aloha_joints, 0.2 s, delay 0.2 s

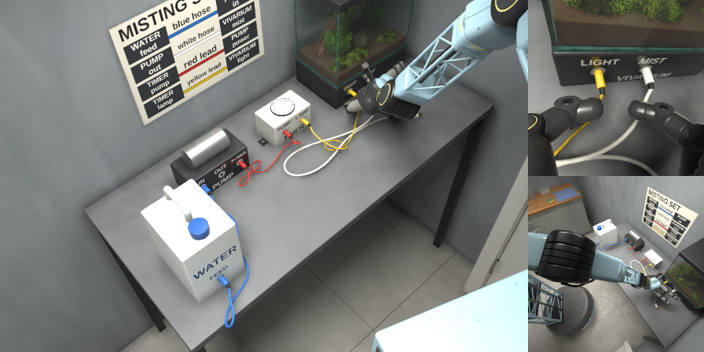R joints 29 84 22 77 2 -29 44, 960 -212 65, 77 -13 -62, 2 -97 23, 27, tips 0 -26 158, 30 125 157, 0 24 160, -30 125 157. Torso joints 781. Camera -18 392 1106, 61 -17 -78, -36 -93 -8
[0.501, 1.473, 0.376, 1.342, 0.036, -0.511, 0.764, 0.17, 0.000, -0.026, 0.158, 0.030, 0.125, 0.157, 0.000, 0.024, 0.160, -0.030, 0.125, 0.157, 0.781]

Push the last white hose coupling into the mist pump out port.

[0.339, 1.405, 0.255, 1.399, 0.607, -0.673, 0.772, 0.17, 0.000, -0.026, 0.158, 0.030, 0.124, 0.157, 0.000, 0.024, 0.160, -0.030, 0.125, 0.157, 0.783]
